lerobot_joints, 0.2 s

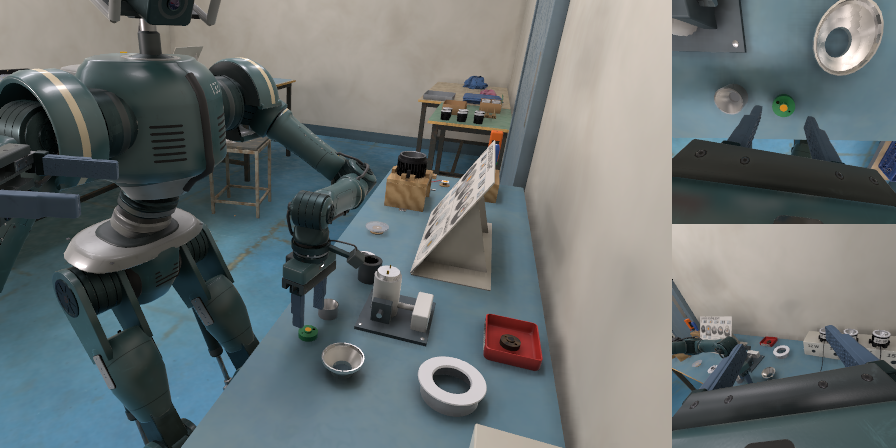R joints 3 33 59 135 -75 84 -20, 336 -337 401, 77 63 -7, 63 -77 5, 110. L joints 56 18 -75 104 -121 100 80, 376 20 58, 0 0 -100, 1 -100 0, 60. Torso joints 372. Base. Camera 763 -585 566, -45 79 -41, 86 51 5
{"right_j1.pos": 2.5, "right_j2.pos": 33.5, "right_j3.pos": 59.2, "right_j4.pos": 134.8, "right_j5.pos": -74.8, "right_j6.pos": 83.8, "right_j7.pos": -19.9, "right_grip.pos": 100, "left_j1.pos": 56.0, "left_j2.pos": 18.2, "left_j3.pos": -75.0, "left_j4.pos": 104.4, "left_j5.pos": -120.8, "left_j6.pos": 100.4, "left_j7.pos": 79.5, "left_grip.pos": 54, "t1.pos": 371.6, "forward.pos": 0.0, "left.pos": 0.0, "turn_left.pos": 0.0}

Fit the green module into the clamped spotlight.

{"right_j1.pos": 2.5, "right_j2.pos": 33.5, "right_j3.pos": 59.2, "right_j4.pos": 134.8, "right_j5.pos": -74.8, "right_j6.pos": 83.8, "right_j7.pos": -19.9, "right_grip.pos": 100, "left_j1.pos": 55.9, "left_j2.pos": 18.1, "left_j3.pos": -74.9, "left_j4.pos": 104.0, "left_j5.pos": -120.5, "left_j6.pos": 100.4, "left_j7.pos": 79.3, "left_grip.pos": 54, "t1.pos": 371.7, "forward.pos": -0.1, "left.pos": 0.0, "turn_left.pos": 0.0}
